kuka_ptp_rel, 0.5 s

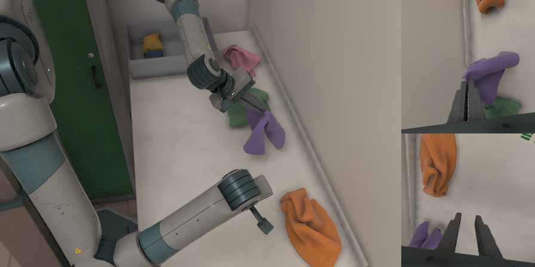R joints 7 29 8 111 52 -99 -86, 532 -353 150, 28 37 -88, -95 -5 -32, 30. L joints 76 4 -106 94 29 -81 14, 682 -86 214, 70 0 -71, -71 0 -70, 4. Torso joints 937. Base. Camera 258 -855 1029, 20 65 -73, 95 -30 -1

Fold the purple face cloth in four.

L: GRIP(0.0)
